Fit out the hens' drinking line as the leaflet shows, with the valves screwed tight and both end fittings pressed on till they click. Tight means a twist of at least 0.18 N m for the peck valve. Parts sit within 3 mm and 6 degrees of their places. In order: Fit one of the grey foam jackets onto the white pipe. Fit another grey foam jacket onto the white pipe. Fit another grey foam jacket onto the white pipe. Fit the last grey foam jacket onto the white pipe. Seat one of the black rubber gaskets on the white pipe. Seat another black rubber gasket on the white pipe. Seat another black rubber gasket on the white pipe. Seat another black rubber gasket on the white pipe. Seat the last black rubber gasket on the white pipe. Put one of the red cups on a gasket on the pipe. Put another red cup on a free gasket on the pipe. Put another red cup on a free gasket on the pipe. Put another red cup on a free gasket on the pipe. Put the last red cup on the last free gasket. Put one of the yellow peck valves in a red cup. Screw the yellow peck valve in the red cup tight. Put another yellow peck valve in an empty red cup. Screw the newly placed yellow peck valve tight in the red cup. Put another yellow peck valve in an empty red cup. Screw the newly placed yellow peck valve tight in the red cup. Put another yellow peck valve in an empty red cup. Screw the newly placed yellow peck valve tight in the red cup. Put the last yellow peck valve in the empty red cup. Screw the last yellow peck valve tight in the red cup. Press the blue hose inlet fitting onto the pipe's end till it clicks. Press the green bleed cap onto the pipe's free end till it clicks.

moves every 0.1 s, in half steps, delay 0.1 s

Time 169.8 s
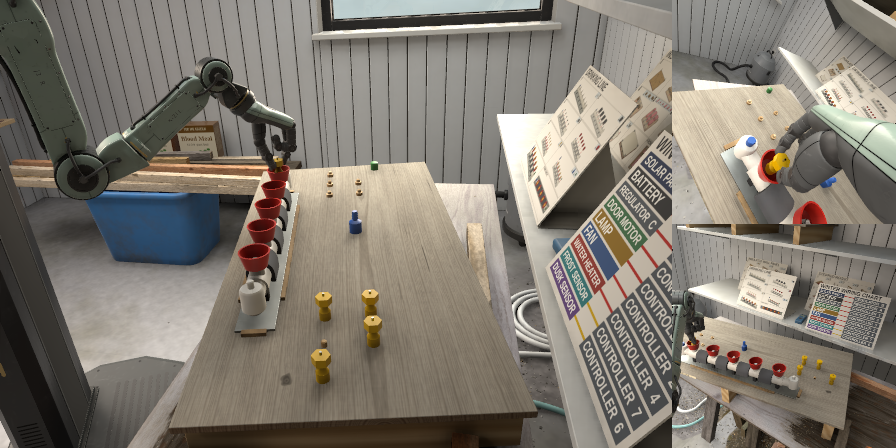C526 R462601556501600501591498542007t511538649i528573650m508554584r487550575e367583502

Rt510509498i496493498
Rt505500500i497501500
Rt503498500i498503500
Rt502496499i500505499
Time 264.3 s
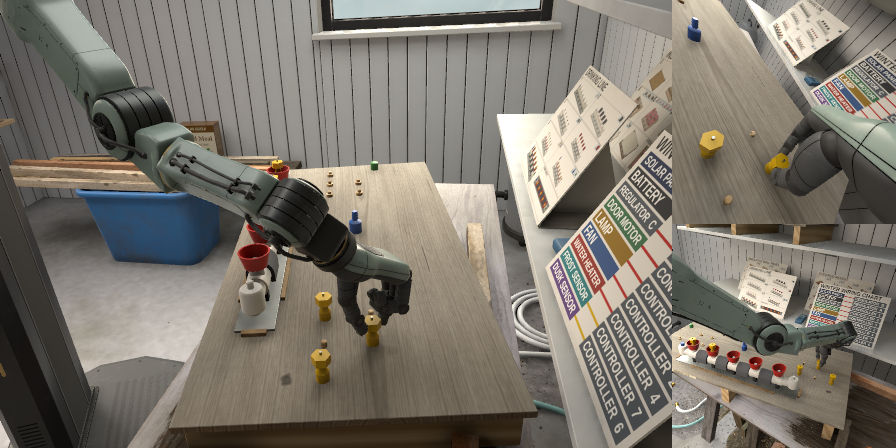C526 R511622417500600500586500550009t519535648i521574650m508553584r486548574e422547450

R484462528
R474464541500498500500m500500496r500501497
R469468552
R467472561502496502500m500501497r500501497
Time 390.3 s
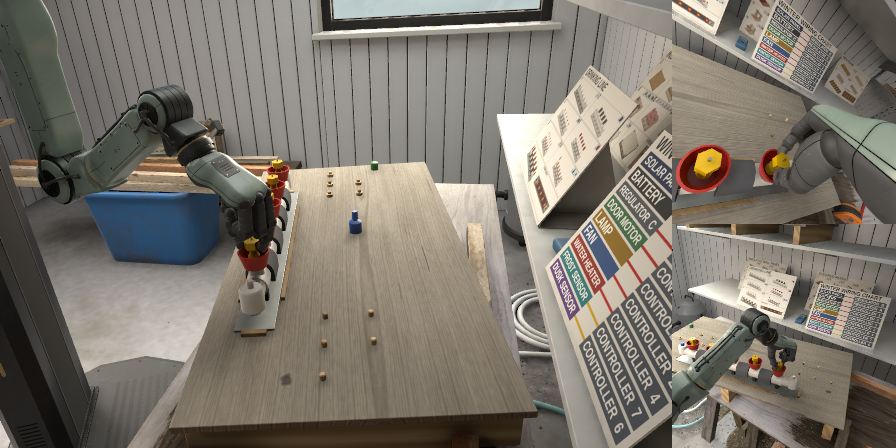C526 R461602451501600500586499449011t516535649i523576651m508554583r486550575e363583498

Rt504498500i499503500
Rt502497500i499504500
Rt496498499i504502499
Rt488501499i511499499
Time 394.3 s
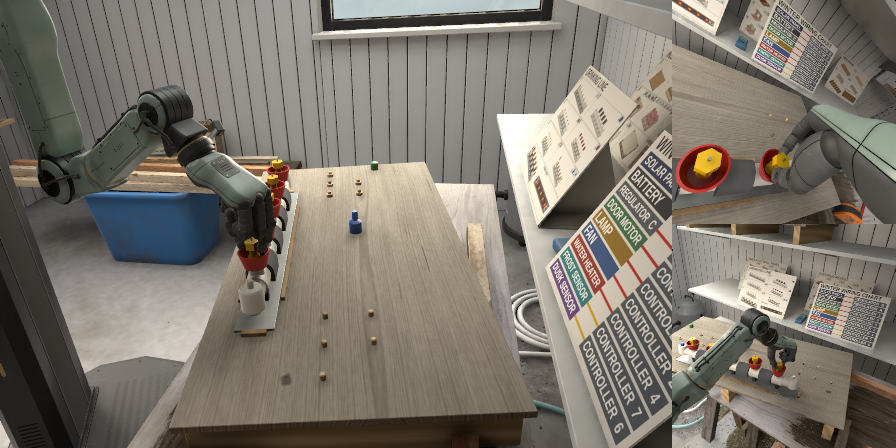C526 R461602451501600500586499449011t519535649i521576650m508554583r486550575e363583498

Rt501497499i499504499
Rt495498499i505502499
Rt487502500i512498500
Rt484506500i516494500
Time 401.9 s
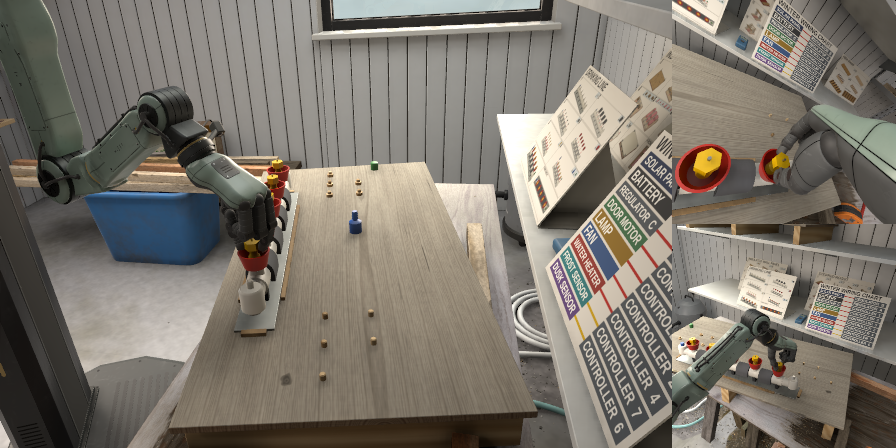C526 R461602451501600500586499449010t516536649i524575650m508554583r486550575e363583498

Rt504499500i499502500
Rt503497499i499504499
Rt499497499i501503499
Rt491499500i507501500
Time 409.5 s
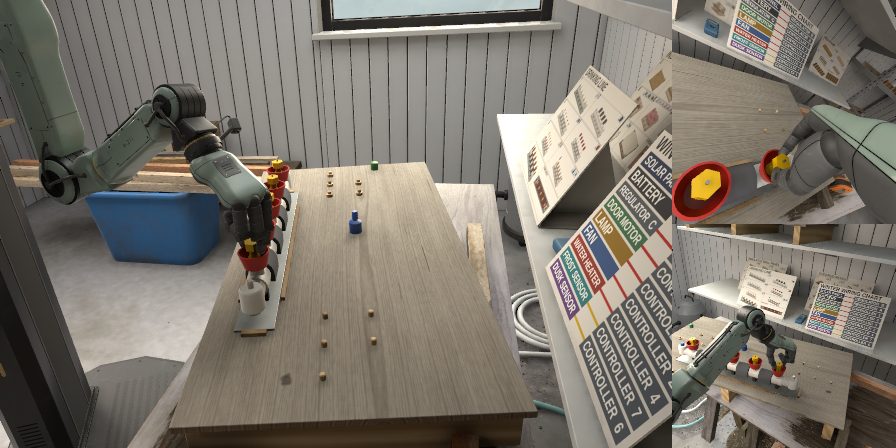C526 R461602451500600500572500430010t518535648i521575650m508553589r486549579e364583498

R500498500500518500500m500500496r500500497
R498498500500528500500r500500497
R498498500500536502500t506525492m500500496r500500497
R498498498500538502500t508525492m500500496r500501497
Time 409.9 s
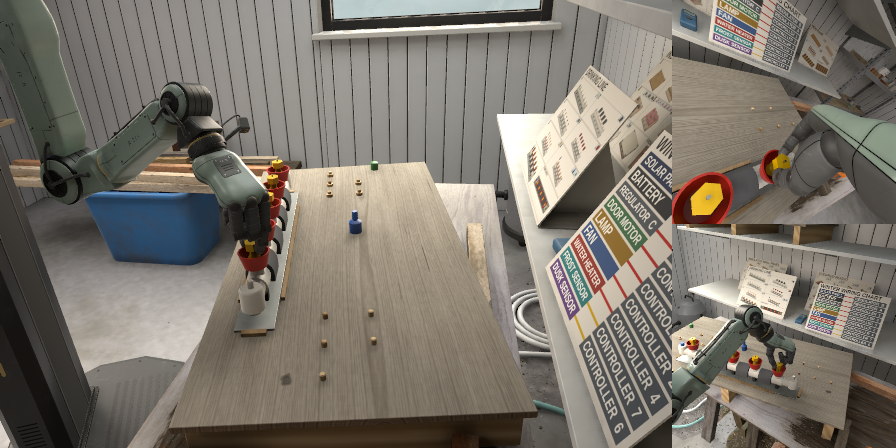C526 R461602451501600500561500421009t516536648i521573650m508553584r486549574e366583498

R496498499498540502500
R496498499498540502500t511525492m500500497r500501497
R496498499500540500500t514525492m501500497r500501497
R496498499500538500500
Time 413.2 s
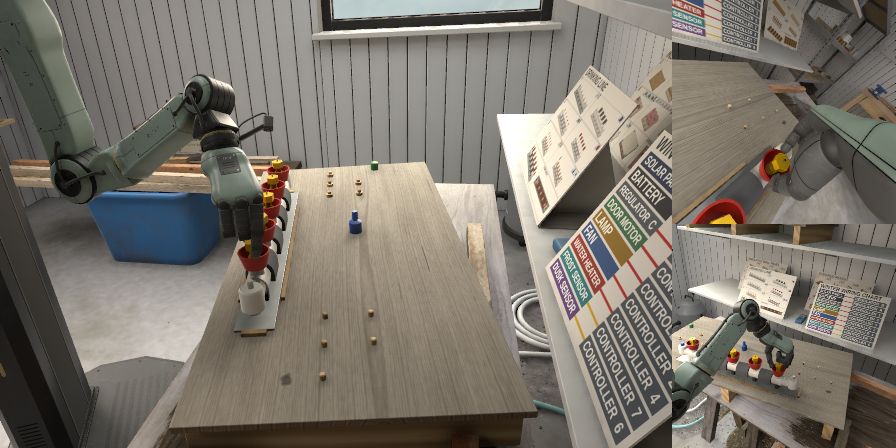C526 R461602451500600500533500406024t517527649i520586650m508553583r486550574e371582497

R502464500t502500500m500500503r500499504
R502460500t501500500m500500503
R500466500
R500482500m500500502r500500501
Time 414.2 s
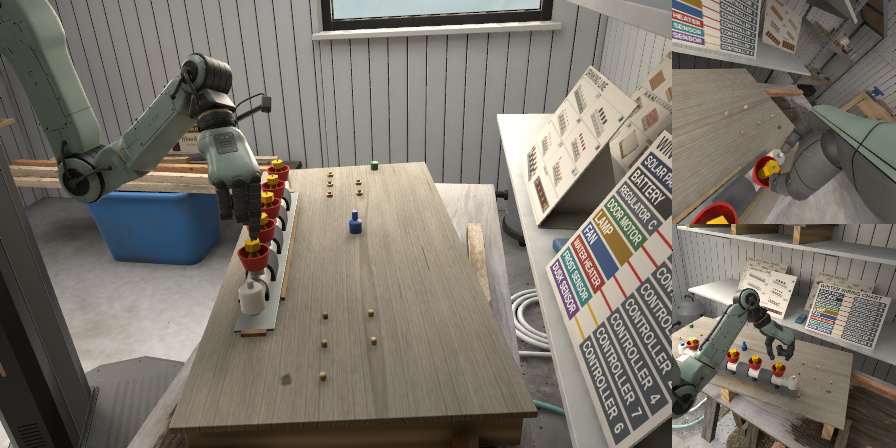C526 R461593451500600500533500406024t519527649i520586650m508552590r486549580e376582496

Rt501471499i509532498m498554553
Rt501474497m501567536
Ri505511497m502541513
Rm502522500
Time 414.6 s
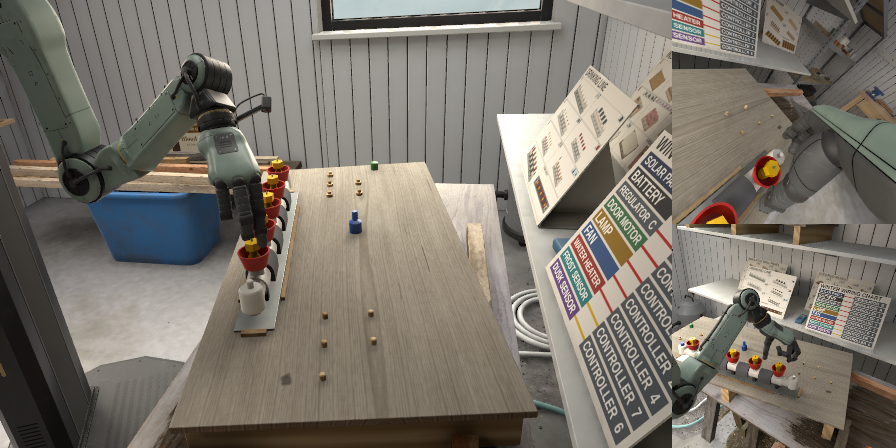C526 R461593451500600500534500406097t520494649i528617651m506603649r486549580e376582496

Rm501509499
hold
hold
R516504525500496500500t500506501i501498500m500497500
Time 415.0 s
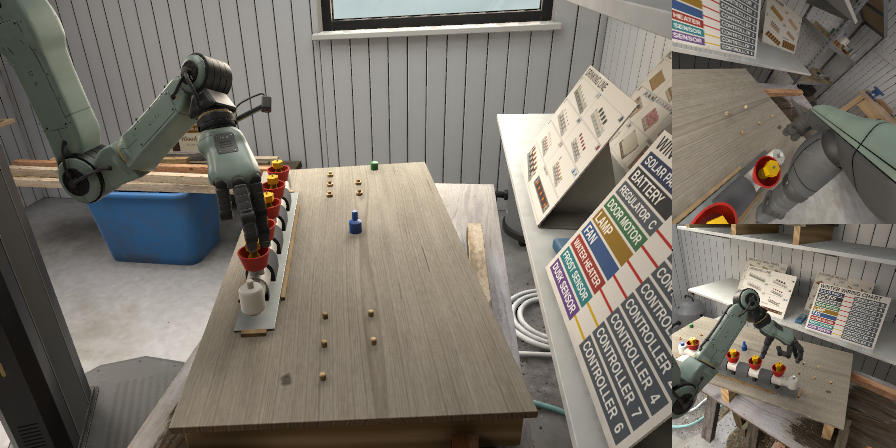C526 R461593451500600500534500406115t520487648i530623650m508625650r486549580e376582496

R534508552500490500500t500510501i501495500m500494500
R546510565500480500500t499512501i500493500m500491500
R546510567500472500500t499511500i500495498m500490500
R543508562500468500500t500510500i500496498m500490500
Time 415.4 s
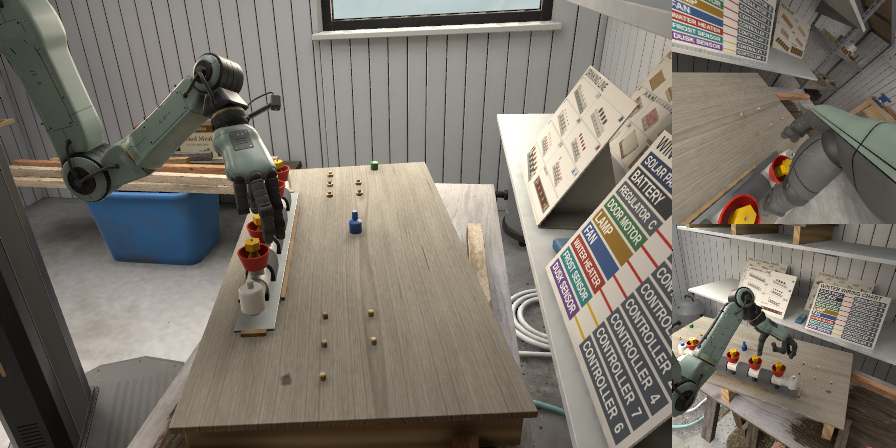C526 R467595460500600499541500409101t520498649i531615652m508619650r486549580e378582497

R540508557502466500500t500510500i500495499m500490500
R539508555502464500500t500510500i500493500m500489500
R537508555502464500500t500510500i500491500m500489500
R537508553502464498500t500509500i500490500m500489500
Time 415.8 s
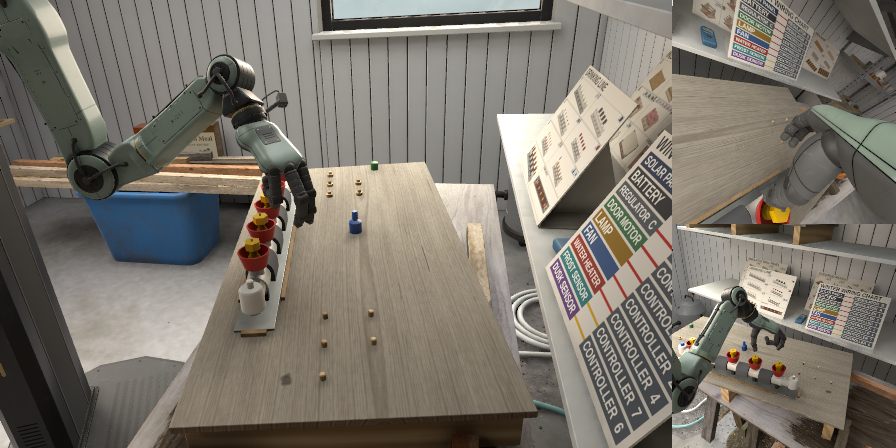C526 R477597473499600499563500422077t519511649i530607650m508605650r486549580e379581498

R537508553502466498500t500509500i500490500m500490500
R537508553502466500500t500507500i500489500m500495500
R539508555502464500500t500501500i500495500m500495500
R539510555502464498500t500502500i500495500m500496500
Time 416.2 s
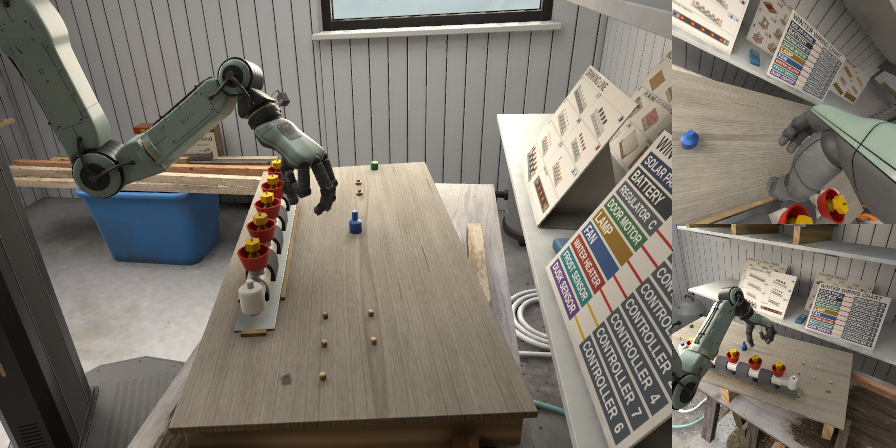C526 R485599485499600499581500442053t519522649i530594650m508593650r486549580e382581499

R537510553502466498500i500498499m500498499
R537512553502466500500t501510498i500494499m500495498r500500497
R537514553502466500500t500501500i500499500m500499500r500499500
R536516551502464498500r500500501
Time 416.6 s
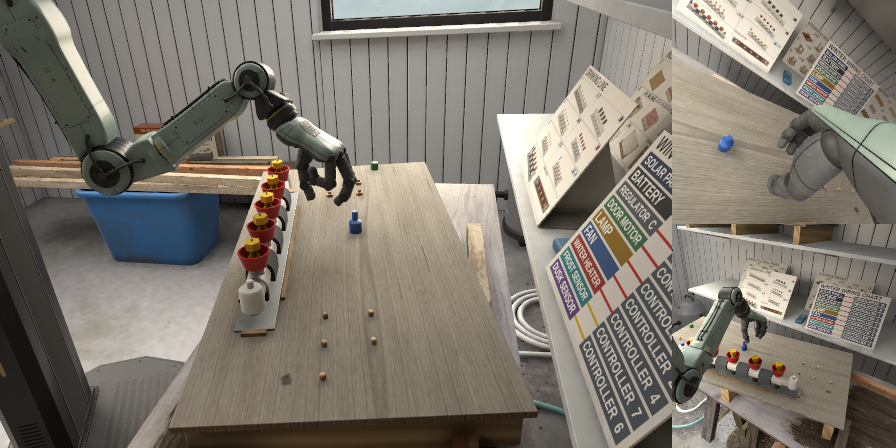C526 R493601497499600499594501465044t520526649i530589649m508589649r486549579e386580500

R537520553502464498500
R542530558502468498500t500498500
R543542560502472500500
R533550546502482500500
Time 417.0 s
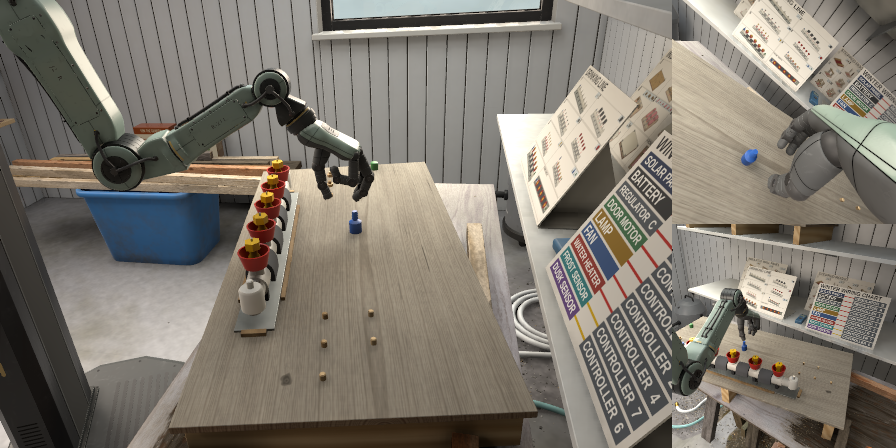C526 R502606510499600499600501491045t519524649i530589650m508588650r486548580e391578502

R520548526
R507530511502498498500
R500508502
hold
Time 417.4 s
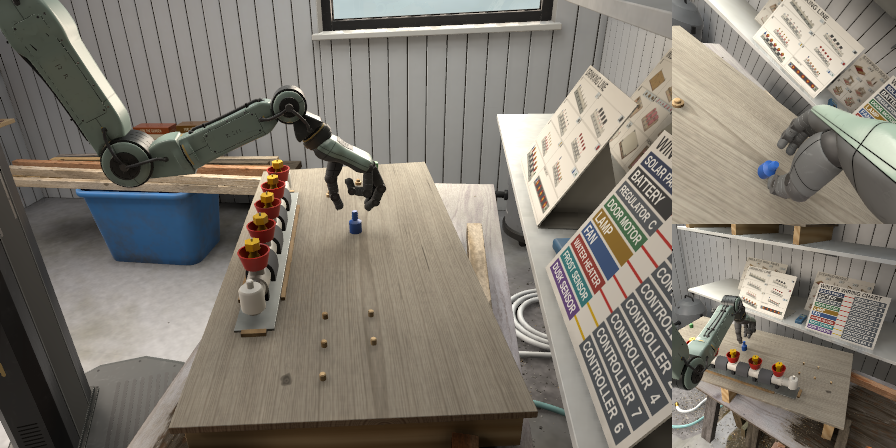C526 R507615517499600499600501500046t519524649i530589650m508588650r486549580e394578503

hold
R502532500t500502500i500499500m500499500
R502560500t500505500i500495500m500495500
R500558498t500505500
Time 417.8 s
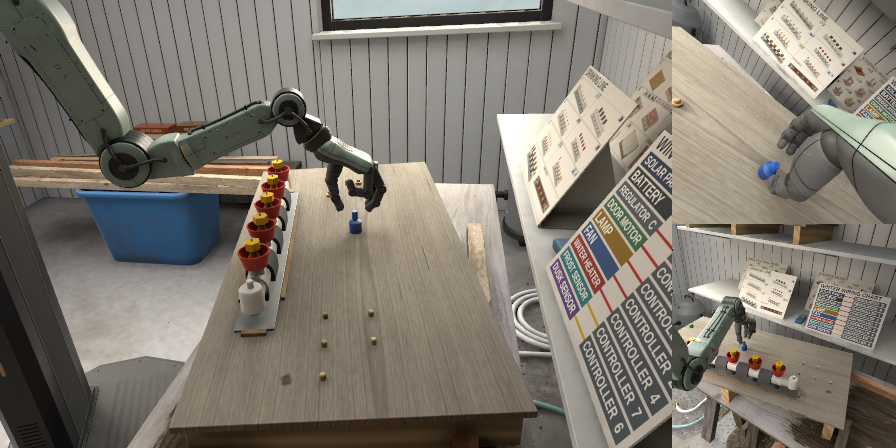C526 R507618517499600500600501500046t519524649i530589650m508588650r486549580e393578503

R498542498t500505500i500495500m500495500
R498522500t500504500i500495500m500495500
Rt500504500i500495500m500495500
Rt500504500i500495500m500495500
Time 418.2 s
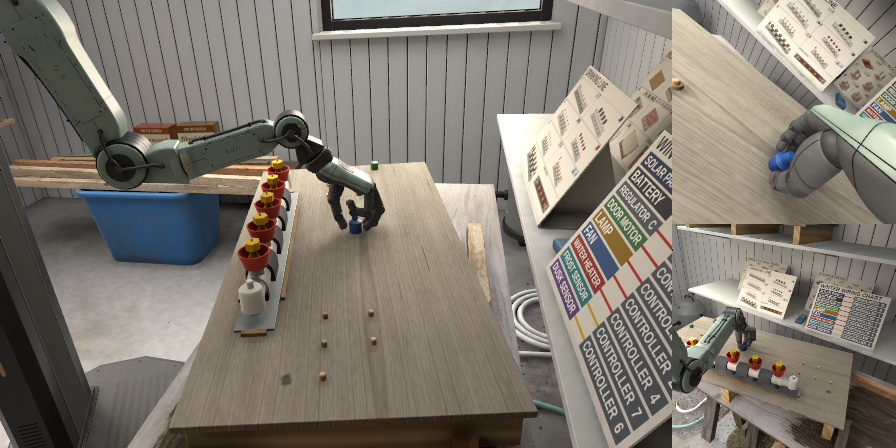C526 R507628517499600500600501500033t520530649i530582650m508582650r486549580e392578503

Rt500504500i500495500m500495500
Rt500504500i500495500m500495500
Rt499500500i500495500m500495500
Rt500505499i500499499m500499499r500500499
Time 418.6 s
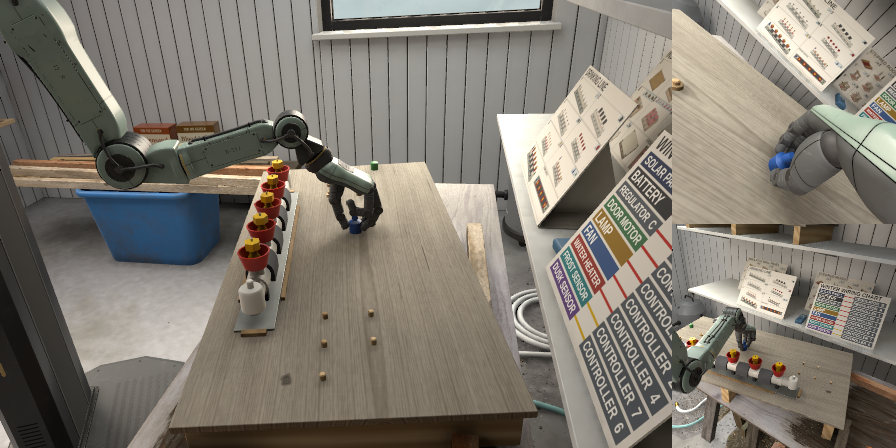C526 R507628517500600500600500500024t520534649i531576650m508576650r486549580e392578503

Rt501510497i500498498m500498498r500500496
Rt501515496i499496499m500496498
Rt501513497i499495499m500495498r500500496
R500500500i499493498m500493497r500500497
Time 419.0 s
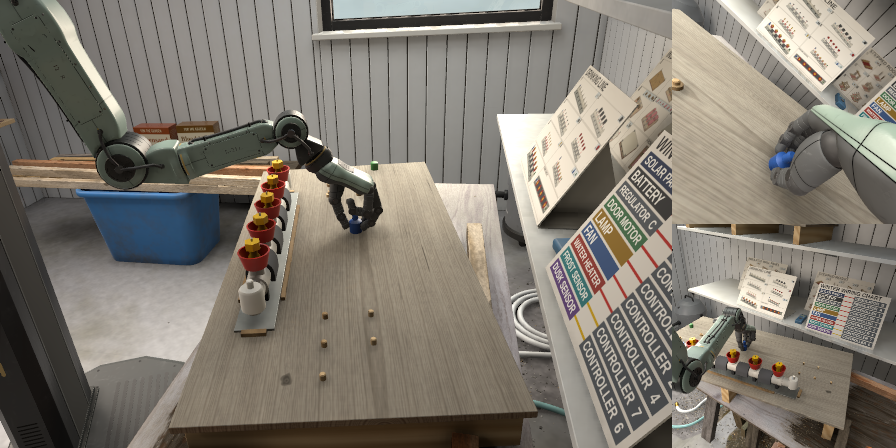C526 R507628517500600500600500500021t520536648i531576650m508576650r486549577e392578503

Rr500500497
R500496500m499494498r500501497
R498480502r500501497
R495458507
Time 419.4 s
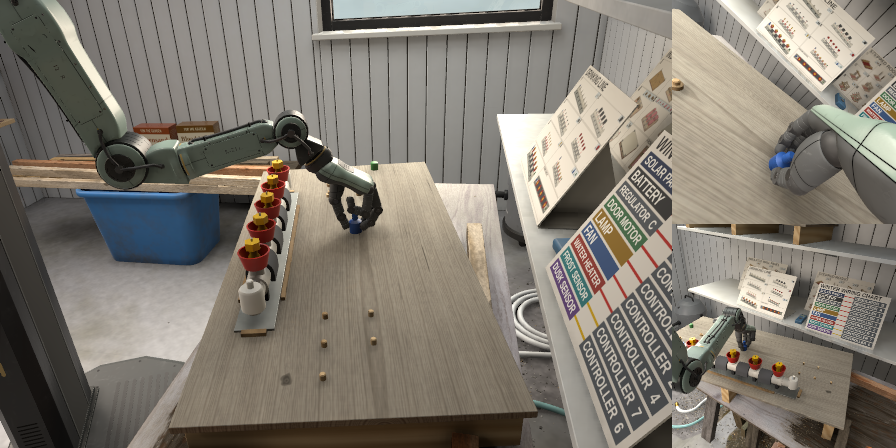C526 R507627517500600500600500500021t520535649i531575650m508575649r486549573e392578503

R482438521500498500500r500501497
R468426538500494500500
R457430553500492500500
R449442563500490502500r500501498
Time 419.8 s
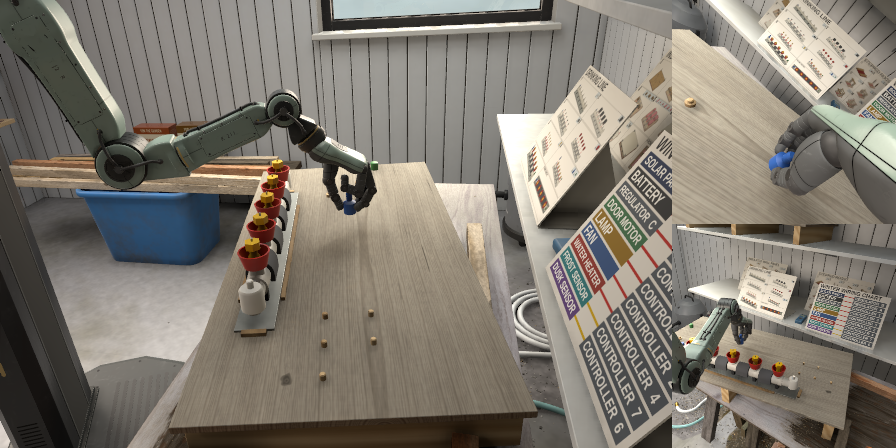C526 R503615521500600500600500502021t520535649i531575650m508575649r486550569e390579504

R442452569500488502500
R440456571500488502500
R439462572500488502500
R437466574500488502500
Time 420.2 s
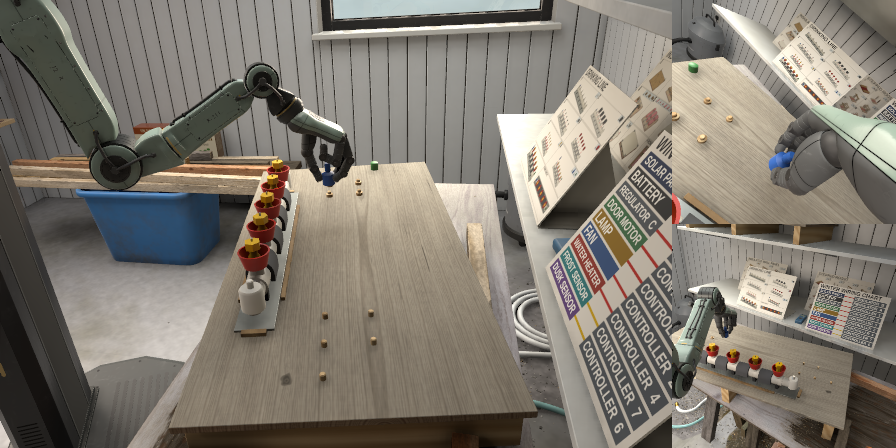C526 R491603536501600500600499510021t520535649i531575650m508575649r486551567e385580506

R437468576500488502500
R437470576500488502500
R436476576500488502500
R436484578500490502500
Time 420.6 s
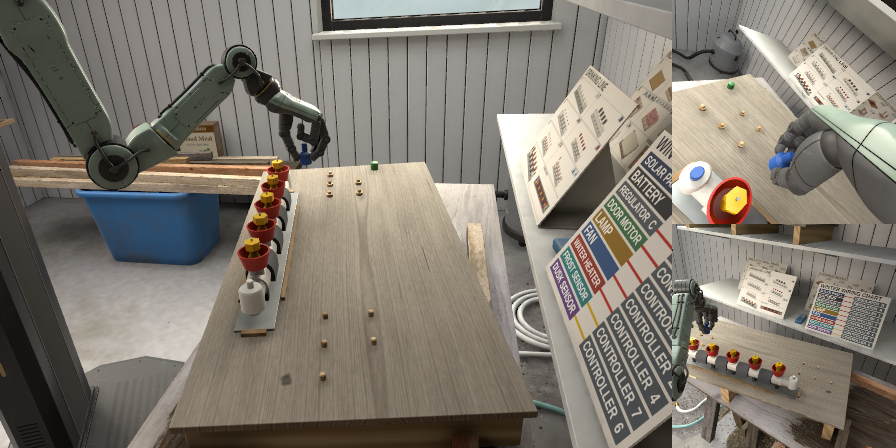C526 R478595552501600500598499518021t520535649i531575650m508575649r486551567e381581509

R437502576501492504500
R442522569501492504500
R460542548500494502500
R479548523
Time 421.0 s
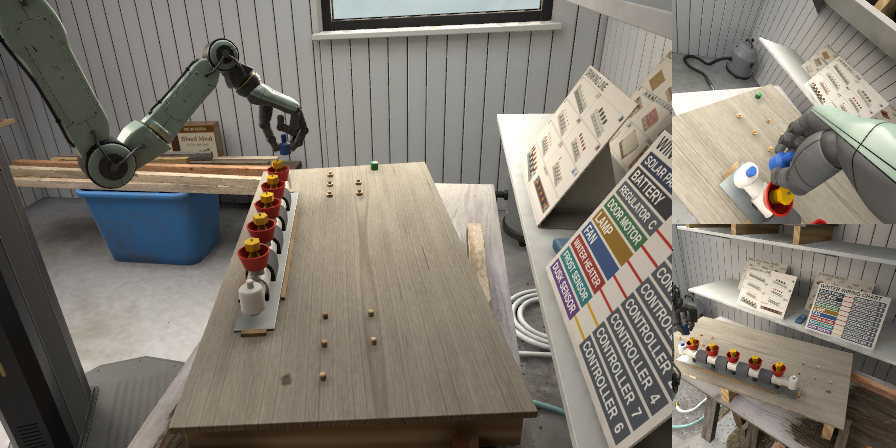C526 R464596569500600500597500525021t520535649i531575650m508575649r486551567e377581511

R492532508
hold
hold
hold
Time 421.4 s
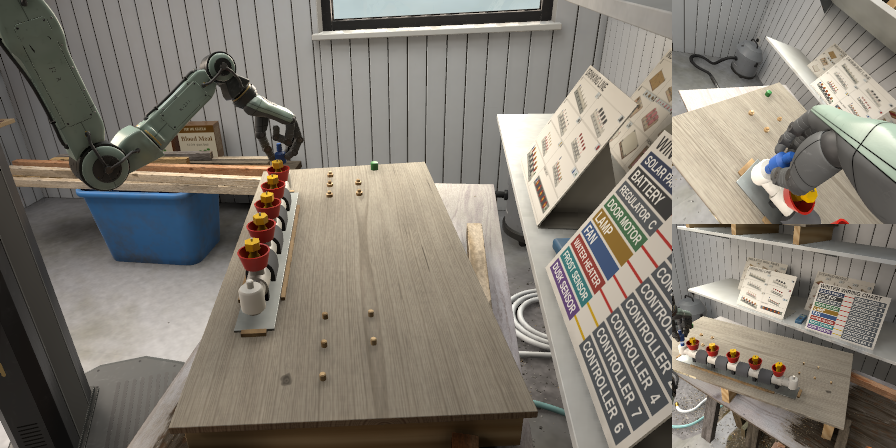C526 R461602572500600500597500526021t520535649i531575650m508575649r486551567e374582510

R500516500
R502530498
R502530498
R500522500
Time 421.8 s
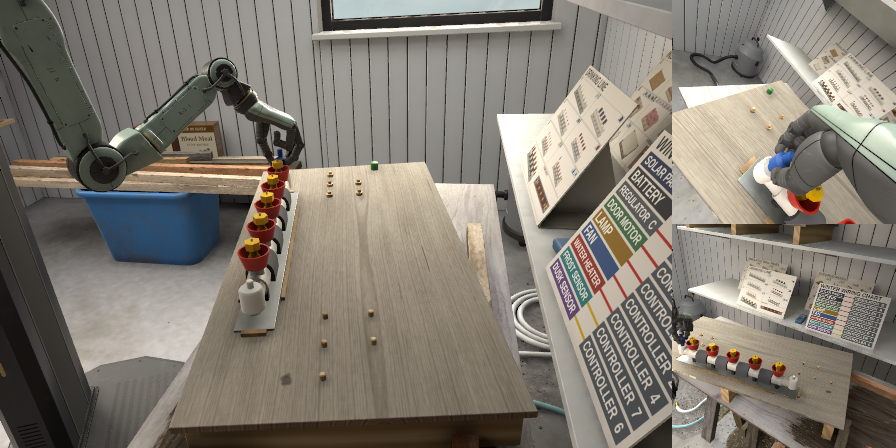C526 R461606572500600500597500526021t520535649i531575650m508575649r486551567e373582509

R500514500
hold
hold
R500500500t502516495i499492498m500493497r500500501
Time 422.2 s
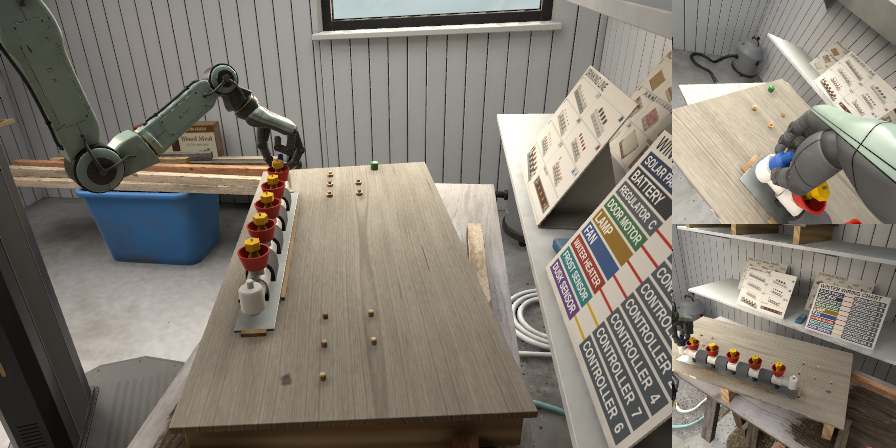C526 R461609572500600500597500526021t520535649i531575649m508575649r486551567e372582508

R500502500t503526491i498487496m500488495
Rt504533487i497483494m500484493
Rt504533487
R500504500t504533487i497482494m499484493
R500508500r500500499
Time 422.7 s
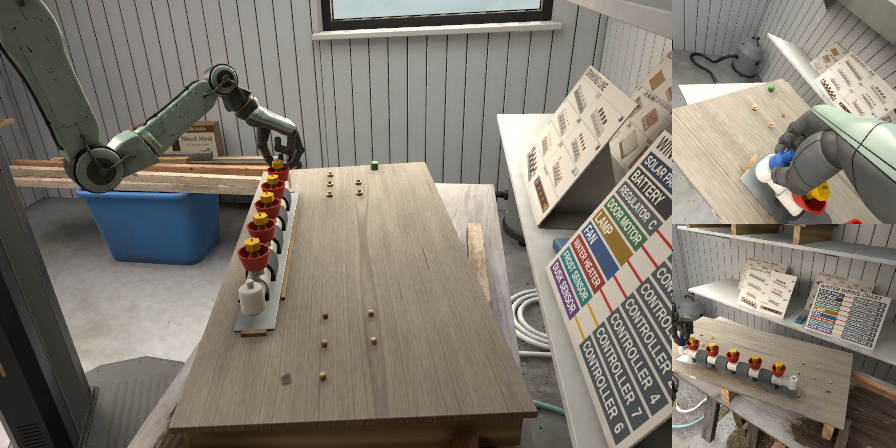C526 R461609572500600500597500526019t520537648i531575650m509575649r486551568e372582508

R500510500
R500514500
R500518500
R500520500
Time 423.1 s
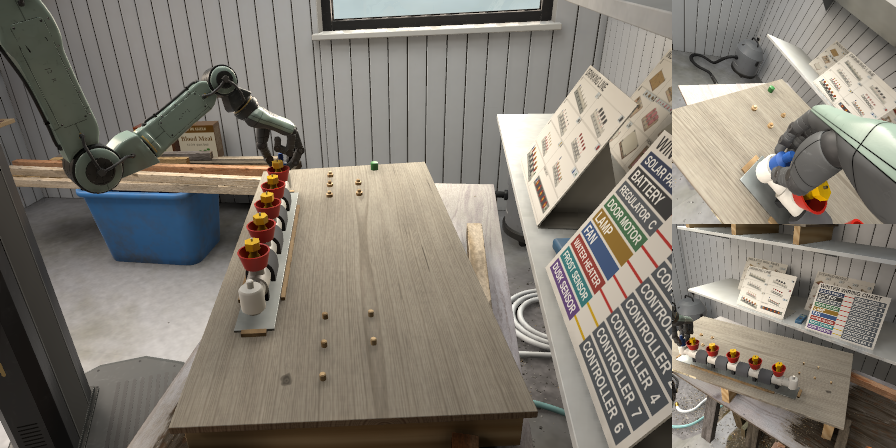C526 R461609572500600500597499526019t520537648i531575650m508574649r486551567e371582508

R500524500
R500526500
R500530500
R500532500
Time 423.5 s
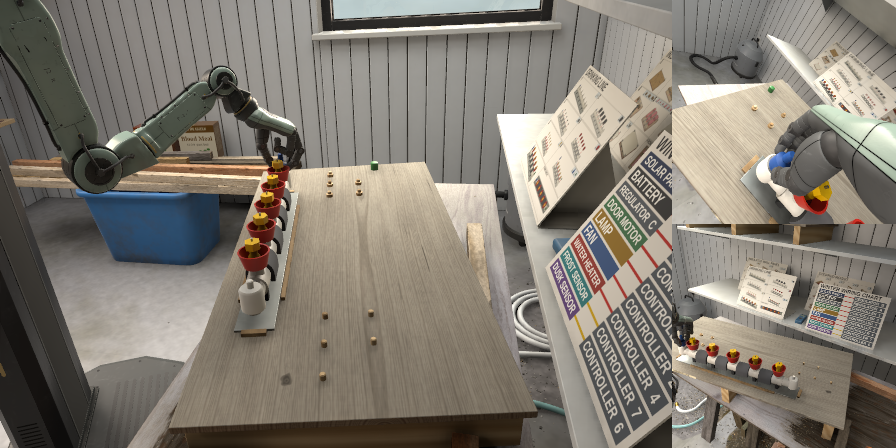C526 R461610572501600501597499526019t520536648i531574649m508574649r486551567e371582507

hold
hold
R500522500
R500512500
R500506500
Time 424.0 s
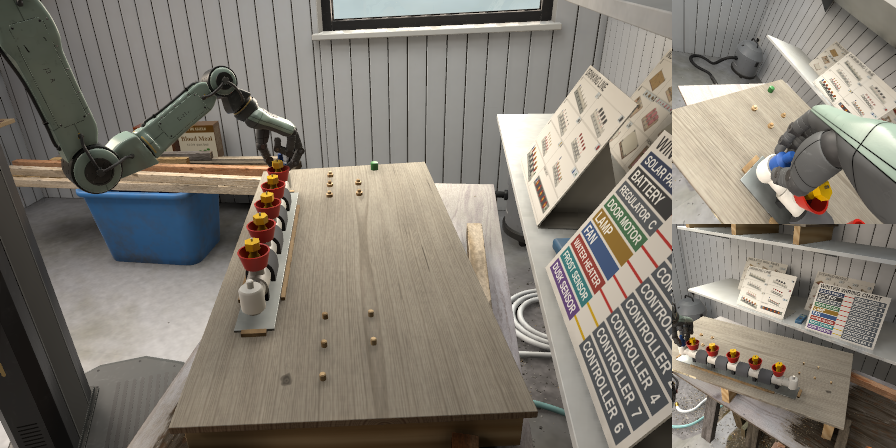C526 R461610572501600501597499526019t520536648i531574649m508574649r486551567e371582507

R500502500
R500498500
R500496500
hold
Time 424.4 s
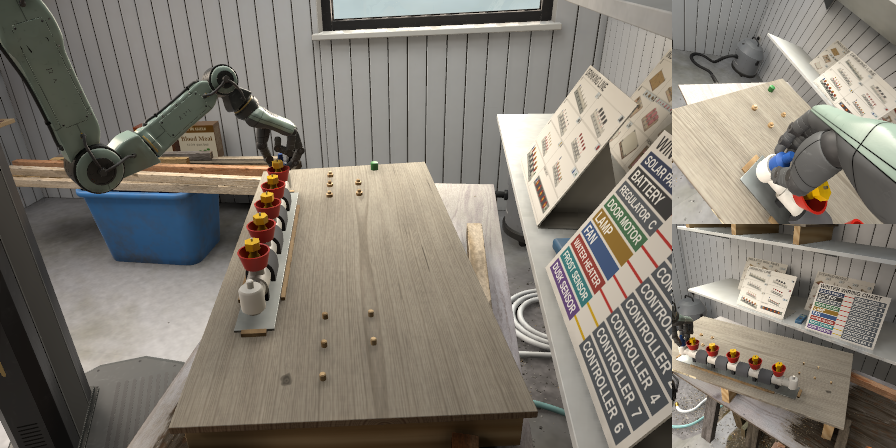C526 R461609572500600500597500526019t520536648i531574650m508574649r486551567e372582508

hold
R500498500t502518495i499492498m499492497
R500500500t500499500i500499500m500499500
Ri500501500m500501500
R500502500
Rt500500499i500501500m500501500
Ri500501500m500501500
Rt500496500i500505500m500505500r500500501
Rt500493501i499509500m501510500r500498506
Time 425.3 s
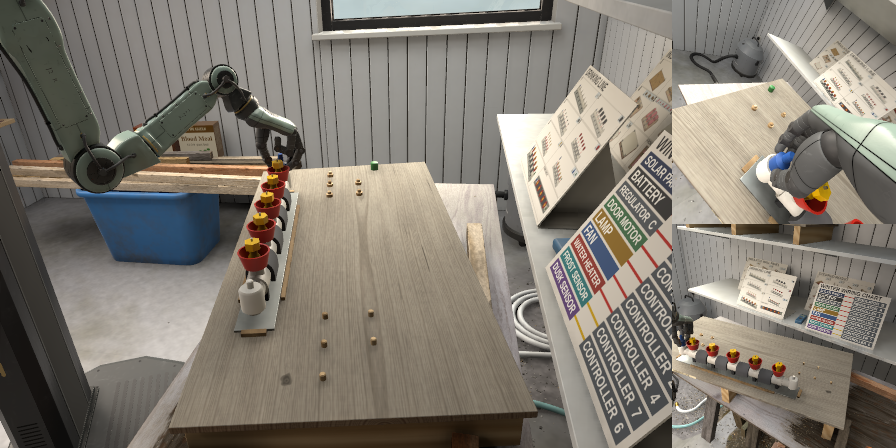C526 R461609572500600500597500526025t520533648i531577650m508576649r486551567e372582508

Rr500497508
Rt500498500i500503500m500504500r500498508
R500496500r500499506
R500478500t500499500i500501500m500501500r500500504
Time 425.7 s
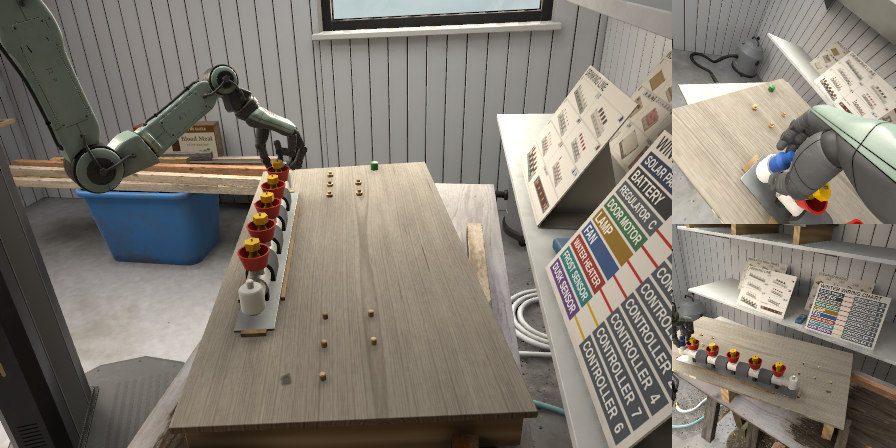C526 R461609572500600500597500526039t520527649i531585650m508585650r486548576e372582508

R500460500
R500450500r500500501
R502448502
R520456516
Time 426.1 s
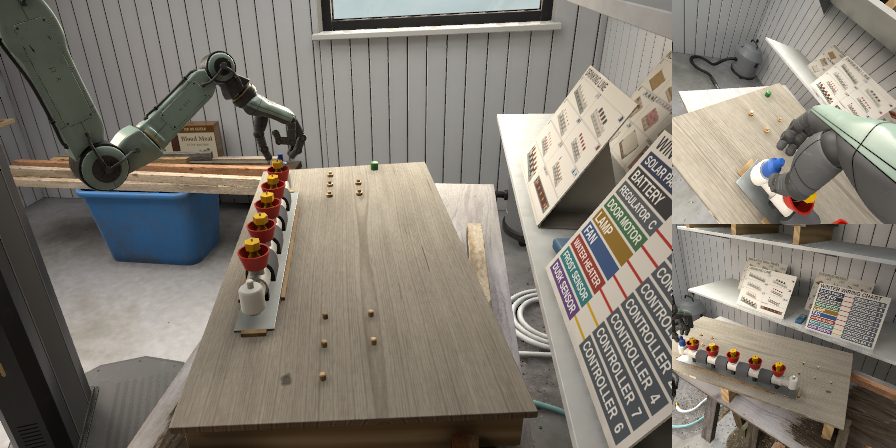C526 R461600572500600500597500526041t519526649i530586650m508586650r486548579e374582510

R541466534500502500500
R561492550500504500500
R571518560500506500500
R574532561500508500500
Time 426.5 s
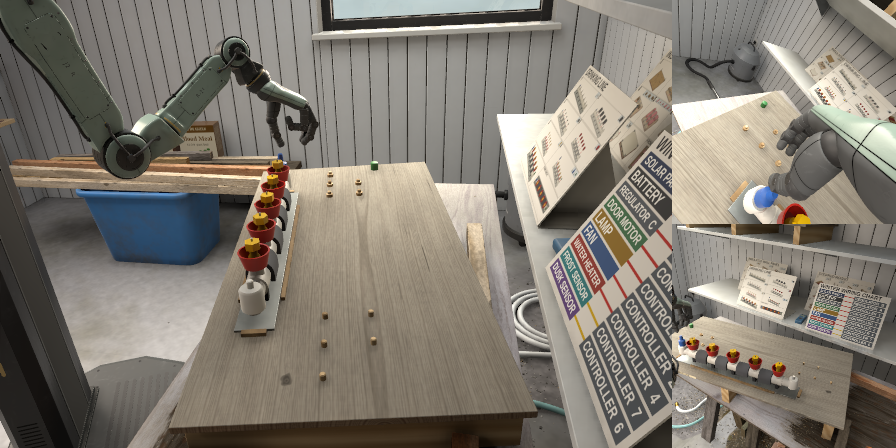C526 R471596580500600500597500524041t519526649i530586650m508586650r486548579e383579518

R574536561500508500500
R574536561502506498500
R574536561502506498500
R569536558502508498500
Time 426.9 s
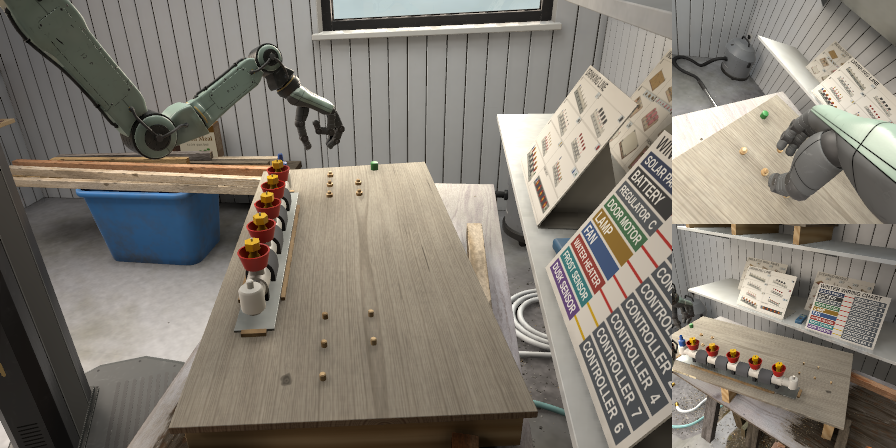C526 R488604594499600500598501518041t519526649i530586650m509586650r486548579e396572529

R566534555502508498500
R559530550
R553526545501504496500
R548526540
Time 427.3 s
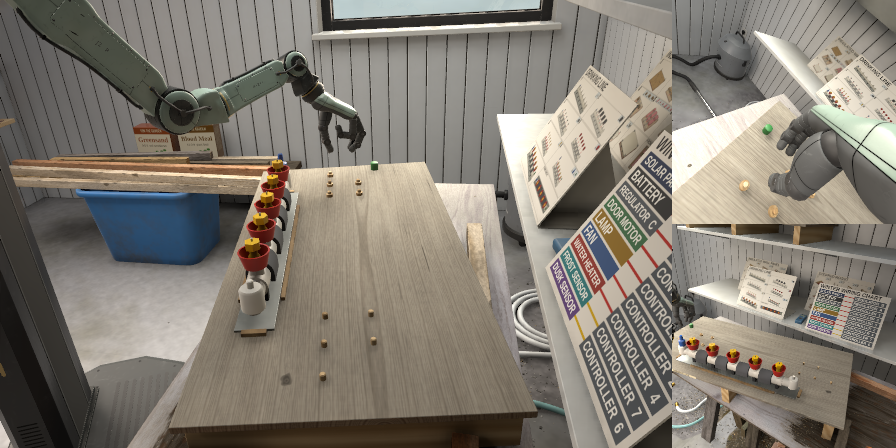C526 R502611606499600499599502514041t519526649i530586650m509586650r486548579e408562540

R543524537502502498500
R541520534
R533516525
hold
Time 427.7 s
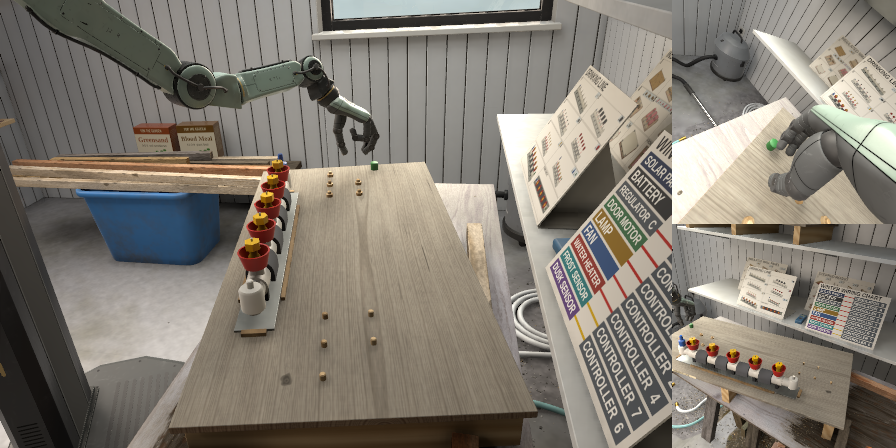C526 R512615614499600499599501512041t519526649i530586650m509586650r486548579e417551548

R502502502
hold
hold
hold
